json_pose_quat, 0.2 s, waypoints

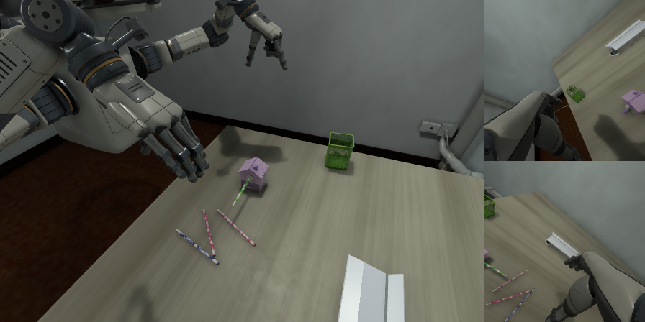R 481 -210 307, 0 0 -100, 100 0 0, 96, tips 15 -12 123, 21 106 124, 4 106 125, -13 107 122, -28 104 102. L 462 261 307, 0 0 -100, -100 0 0, 72, tips 15 12 123, 15 -106 124, 6 -43 75, -10 -40 67, -21 -39 59. Camera 733 -431 547, -37 68 -64, 90 44 -6
{"right": {"position": [0.481, -0.210, 0.307], "rotation": [0.000, -0.707, -0.707, 0.000], "gripper": 0.096, "thumb": [0.015, -0.012, 0.123], "index": [0.021, 0.106, 0.124], "middle": [0.004, 0.106, 0.125], "ring": [-0.013, 0.107, 0.122], "little": [-0.028, 0.104, 0.102]}, "left": {"position": [0.462, 0.261, 0.307], "rotation": [0.000, -0.707, 0.707, 0.000], "gripper": 0.072, "thumb": [0.015, 0.012, 0.123], "index": [0.015, -0.106, 0.124], "middle": [0.006, -0.043, 0.075], "ring": [-0.010, -0.040, 0.067], "little": [-0.021, -0.039, 0.059]}}

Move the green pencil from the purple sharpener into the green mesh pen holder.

{"right": {"position": [0.481, -0.210, 0.287]}, "left": {"position": [0.462, 0.261, 0.287], "rotation": [0.000, -0.708, 0.707, 0.000], "index": [0.016, -0.106, 0.124], "ring": [-0.010, -0.041, 0.067]}}
